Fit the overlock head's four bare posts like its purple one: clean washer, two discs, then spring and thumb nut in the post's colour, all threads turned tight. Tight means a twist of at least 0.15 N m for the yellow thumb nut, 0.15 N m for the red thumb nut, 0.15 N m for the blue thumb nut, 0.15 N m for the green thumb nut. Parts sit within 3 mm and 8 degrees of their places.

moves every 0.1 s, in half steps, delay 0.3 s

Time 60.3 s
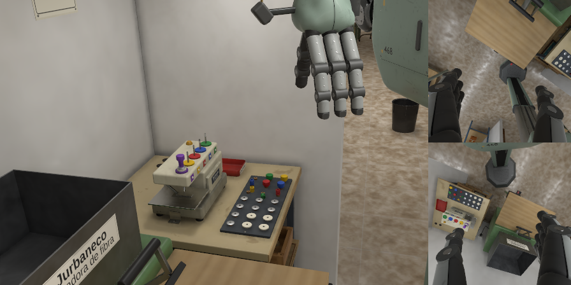C522 R550510495500600499516499401126t500425645i523574647m500574647r477574647e585452563 L537547405501600500484500599126t500576645i523426647m500426647r477426647e608471380

hold
Ri500504498r500504498
Ri500513494r500513494
Ri500518490r500518490
Ri500524485r500524485
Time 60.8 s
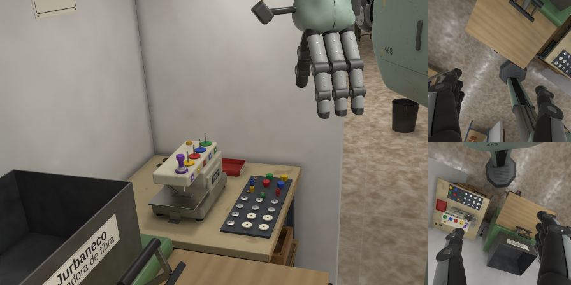C522 R550510495500600499516499401126t500425645i523574646m500574647r477574646e585452563 L537547405501600500484500599126t500576645i523426647m500426647r477426647e608471380

Ri500516489r500516489
Ri500512491r500512491
hold
hold
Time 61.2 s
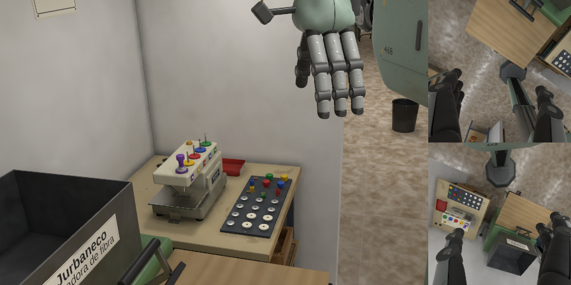C522 R550510495500600499516499401126t500424645i523597634m500574647r477597634e585452563 L537547405501600500484500599126t500576645i523426647m500426647r477426647e608471380

R503500504
R497514505504498499500
R480552512518496499500
R464604525534492497500e468506441
R457642541547486493500e458512423
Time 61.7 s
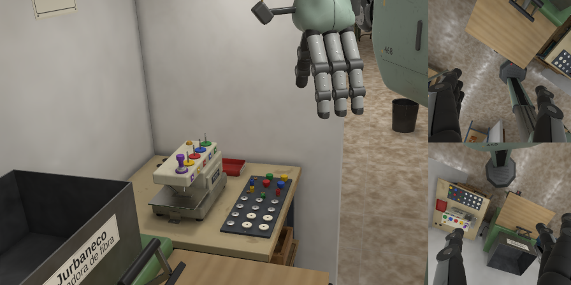C522 R550510495500600499516499401126t500424645i523602630m500574647r477602630e584452562 L537547405501600500484500599126t500576645i523426647m500426647r477426647e608471380

R462652556551482490500e455518413
R474638566547482489500e457522417
R490604563537484491500e467522435
R501560547523490493500e480516459
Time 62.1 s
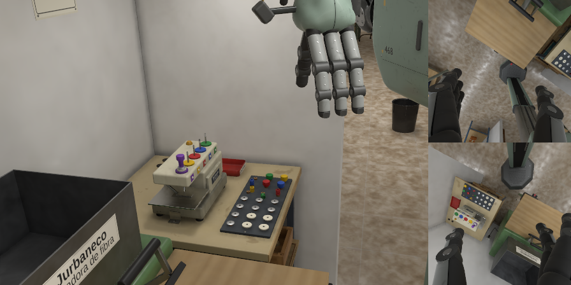C522 R542535503503596528524526407126t500424645i523602629m500574647r477602629e576455546 L537547405501600500484500599126t500576645i523426647m500426647r477426647e608471380

R505520524508496498500
R503502507
hold
hold
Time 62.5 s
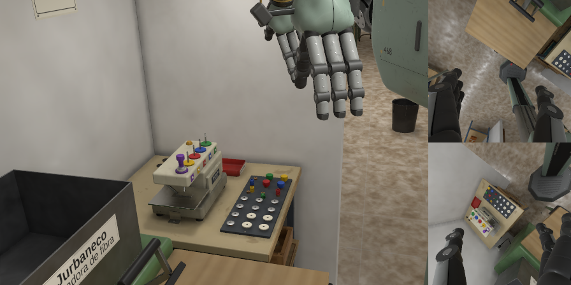C522 R539554514506586550535546418126t500424645i523602629m500574647r477602629e571458537 L537548405501600500484500599126t500576645i523426647m500426647r477426647e609471380

hold
R500500502
R499502504498498498500
R495506507494498499500
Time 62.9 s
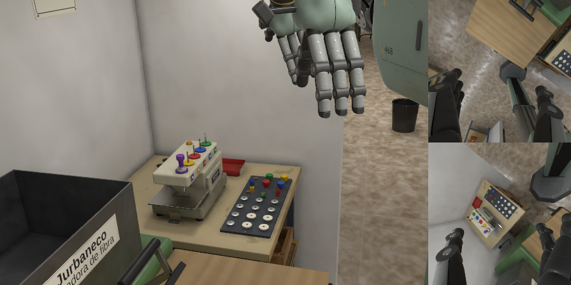C522 R539554514505586550535545418126t500424645i523602629m500574647r477602629e571458537 L537547405501600500484500599126t500576645i523426647m500426647r477426647e608471380

R489512508491498498500e472510524
R485516509489498496500e463514530
R479522508487496496500e459518539
R475526509483496497500e454522548
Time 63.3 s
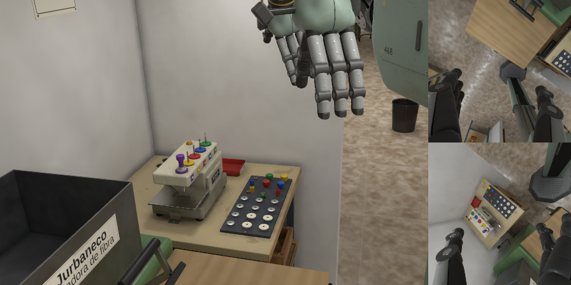C522 R538556514506588548536543417126t500424645i523602629m500574647r477602629e568459541 L537547405501600500484500599126t500576645i523426647m500426647r477426647e608471380

R474532511481498498500e450530557
R471536516479500498500e447538563
R469544518477500496500e445546572
R467548521477502496500e447554575
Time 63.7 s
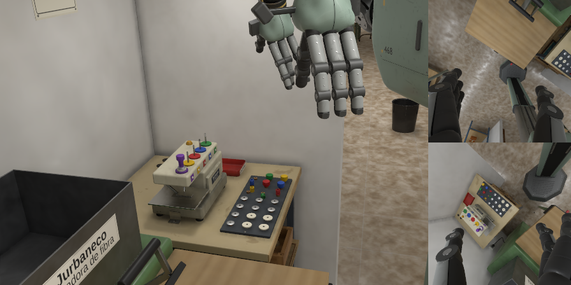C522 R533561515507592538539533414126t500424645i523602629m500574647r477602629e558464551 L537547405501600500484500599126t500576645i523426647m500426647r477426647e608471380

R466556525475504499500e449564581
R465562529476508501500e454572586
R468564533476510501500e462576589
R471570540478512500500e471584591
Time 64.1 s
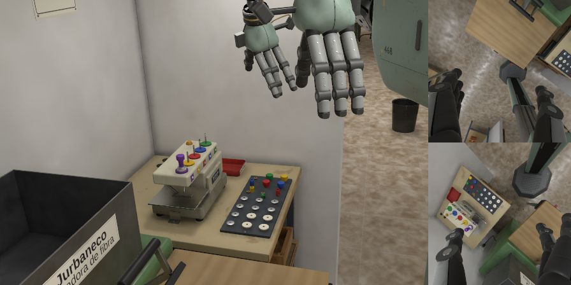C522 R525571518510597522539517409126t500424645i523602629m500574647r477602629e547476568 L537547405500600500484500599126t500576645i523426647m500426647r477426647e609471380

R474576546478516502500e481590591
R478580553480518504500e493592591
R483582560484522503500e505592589
R491586567487524505500e517594586
